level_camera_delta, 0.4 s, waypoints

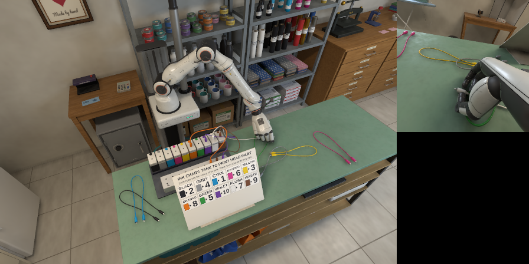R 397 1110 965, 39 92 1, 4 -1 -100, 3, tips 24 49 154, 25 87 156, 9 61 106, -14 57 94, -31 56 85. Base. Camera 1960, -5 73 69, 100 7 0

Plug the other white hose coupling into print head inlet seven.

R501501500500500500497t500503500i501492500m500500500r500500500l501500500 B500500500
